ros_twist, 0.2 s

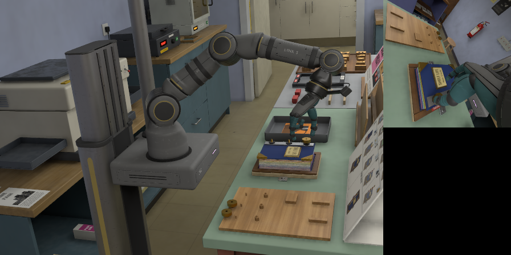R 491 -24 90, 0 0 -100, -78 -62 0, 31, tips 13 9 105, 12 69 105, 5 37 62. Base. Camera 635 -1274 588, -34 88 -34, 94 32 -10

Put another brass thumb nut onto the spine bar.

twist: {linear: {x: -0.090, y: -0.203, z: -0.003}, angular: {x: -0.01, y: 0.03, z: 0.96}}
gripper: {position: 0.031}
thumb: {thumb_x: 0.000, thumb_y: 0.000, thumb_z: 0.000}
index: {index_x: 0.000, index_y: 0.000, index_z: 0.000}
middle: {middle_x: 0.000, middle_y: 0.000, middle_z: 0.000}
cmd_vel: {linear: {x: 0.000, y: 0.000}, angular: {z: 0.00}}
